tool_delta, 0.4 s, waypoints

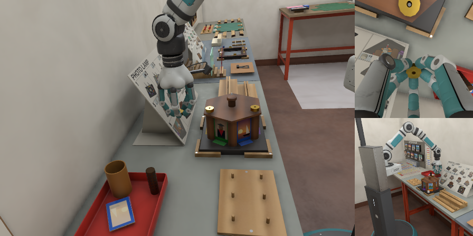R -37 356 693, 0 100 -1, -70 -1 -71, 20, tips 0 -18 146, 17 -6 146, 10 14 146, -11 14 147, -17 -5 146. Base. Camera 502, -6 48 88, 99 12 0

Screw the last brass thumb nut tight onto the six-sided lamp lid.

R519404481501500437485t500512493i483508490m490485489r513484489l518504490
